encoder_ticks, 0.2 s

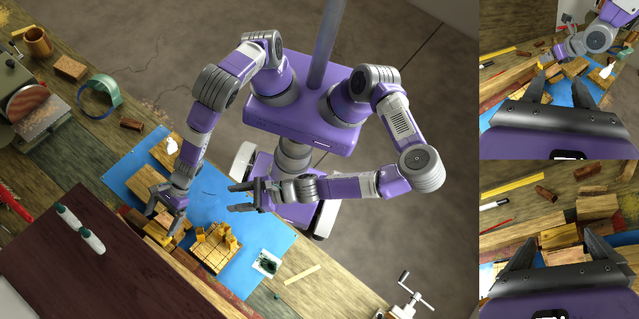R joints -10 56 -34 112 -1 -31 -162, 558 -305 99, 67 -21 -71, -37 -93 -7, 94. L joints 28 62 43 121 135 15 -41, 448 -105 215, 32 -87 -37, -94 -33 -4, 52. Torso joints 323. Camera 902 66 1424, -43 -15 -89, -35 94 2
1938,2689,1658,3319,2039,1698,205,94,2368,2751,2533,3429,3581,2220,1584,52,323

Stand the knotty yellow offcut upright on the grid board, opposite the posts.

1894,2734,1613,3302,2060,1693,204,94,2369,2754,2534,3426,3579,2218,1584,52,324
